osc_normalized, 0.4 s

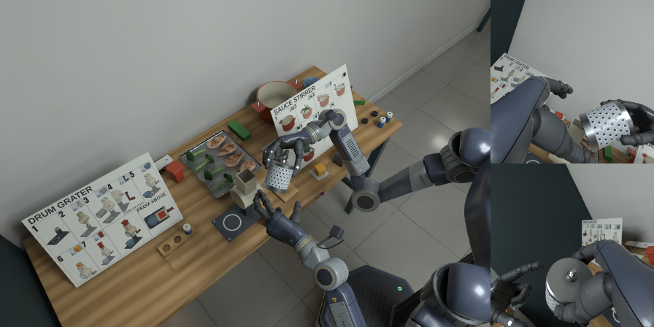R 564 11 350, -9 94 -32, 97 15 19, 65, tips 14 8 125, 23 88 127, 6 86 125, -10 42 56, -22 41 51. L 534 111 343, 44 -85 -29, -87 -32 -36, 96, tips 15 13 123, 24 -106 124, 7 -106 125, -10 -40 66, -21 -39 59. Base. Camera 421 579 1173, 24 -53 -81, -92 -40 -1

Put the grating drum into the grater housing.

[0.003, 0.004, -0.130, 0.000, 0.000, 0.000, -0.04, 0.000, 0.000, 0.000, 0.000, 0.000, 0.000, 0.000, 0.000, 0.000, 0.000, 0.000, 0.000, 0.000, 0.000, 0.000, -0.002, 0.004, -0.129, 0.000, 0.000, 0.000, -1.00, 0.000, 0.000, 0.000, 0.000, 0.000, 0.000, 0.000, 0.000, 0.000, 0.000, 0.000, 0.000, 0.000, 0.000, 0.000, 0.000, 0.000, 0.000]
